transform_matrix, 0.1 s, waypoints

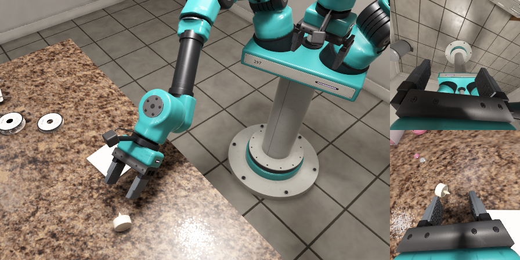R 968 -184 65, 81 -7 -58, -9 -100 -1, 56. L 525 78 241, 0 0 -100, -18 -98 0, 94. Camera 1206 132 680, -57 -32 -76, -50 87 1
right matrix: 0.579 -0.089 0.811 0.968 -0.061 -0.996 -0.065 -0.184 0.813 -0.012 -0.582 0.065; gripper: 0.056
left matrix: 0.985 -0.175 0.001 0.525 -0.175 -0.985 -0.001 0.078 0.001 0.000 -1.000 0.241; gripper: 0.094

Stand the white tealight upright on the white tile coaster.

right matrix: 0.588 -0.031 0.808 0.986 -0.030 -0.999 -0.017 -0.163 0.808 -0.014 -0.588 0.063
left matrix: 0.985 -0.175 0.001 0.525 -0.175 -0.985 -0.001 0.077 0.001 0.001 -1.000 0.241
